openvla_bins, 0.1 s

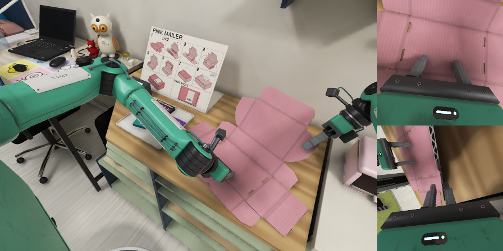R 367 61 585, -55 61 56, 70 -2 71, 19. L 120 141 656, 51 27 81, 60 56 -57, 62. Base. Camera 575, 1 -72 -70

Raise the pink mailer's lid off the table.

128 128 128 128 128 128 1 128 128 128 128 128 128 145 128 128 128
